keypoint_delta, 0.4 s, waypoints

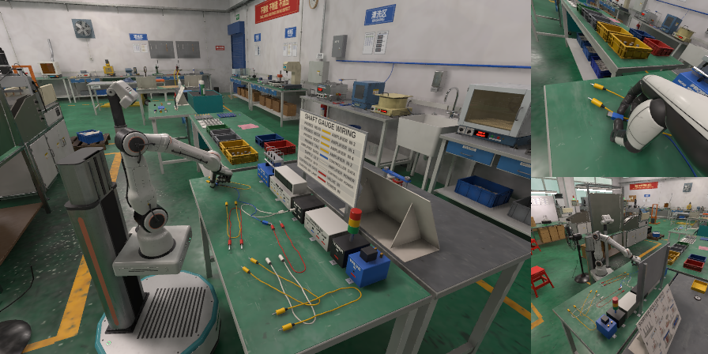R -303 732 1455, -24 96 17, 42 -5 91, 1, tips 24 49 155, 26 80 158, 9 62 96, -14 59 86, -30 57 78. Base. Camera 1554, 0 42 91, 100 0 0

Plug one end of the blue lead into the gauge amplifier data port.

R493501481498500489489500483t501504499i501496498m500500499r500500499l500500499 B500500500
